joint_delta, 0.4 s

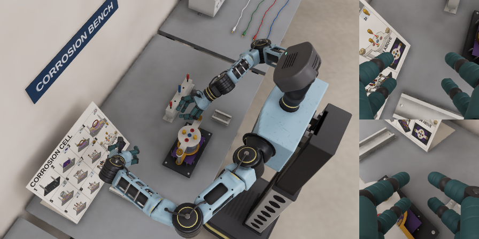R joints 53 32 -74 127 30 -60 131, 422 78 1054, 49 63 -60, 79 -62 -1, 20, tips 19 -19 131, 19 18 131, -19 19 131, -19 -19 131. L joints 70 80 -74 87 -55 67 -158, 512 363 1071, 29 -60 -74, -90 -43 0, 59, tips 19 38 131, 19 -38 131, -19 -38 131, -19 37 131. Torso joints 784. Base. Camera 49 750 2329, 25 -43 -87, -84 -54 3

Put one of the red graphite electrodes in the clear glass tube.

R437458528402275405687501t500500500i500500500m500500500r500499500 L500500500499500500500501t500500500i500500500m500499500r500500500 B500500500
